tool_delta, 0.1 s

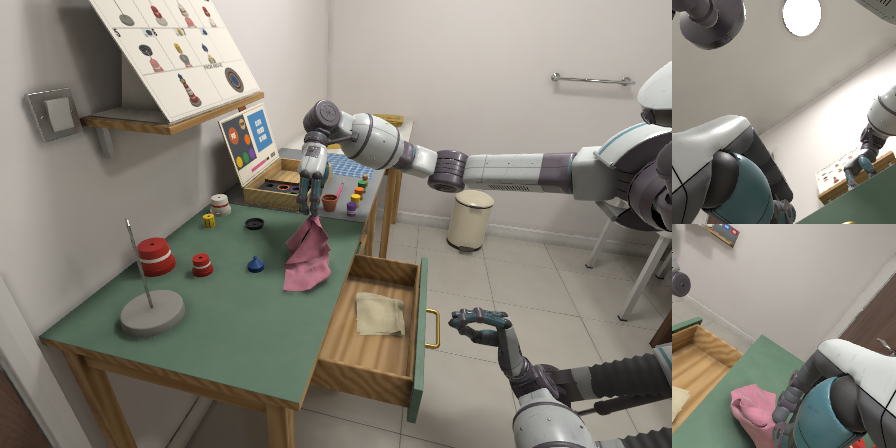R -47 424 834, -4 98 -20, -22 -20 -95, 0, tips 22 52 150, 30 69 153, 6 69 153. L 311 605 627, -96 -14 22, -14 99 4, 0, tips 20 -48 153, 25 -67 154, 6 -62 152. Base. Camera 1359, 2 49 87, 100 -3 0

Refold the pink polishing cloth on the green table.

R504476511498500500501t500502499i500498499m500500500 L504456527490500500518t501512501i502489501m500485502
